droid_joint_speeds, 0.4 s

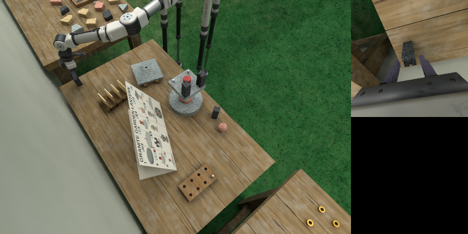R joints 13 86 95 46 -85 -73 149, 833 -428 95, 17 -10 -98, 49 87 -1, 52. Torso joints 627. Base. Camera 1306 448 1042, -42 -18 -89, -40 92 0

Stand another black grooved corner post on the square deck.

[0.02, -0.04, 0.04, -0.05, -0.01, 0.06, 0.02, 0.53, 0.006, 0.000, 0.000, 0.000]
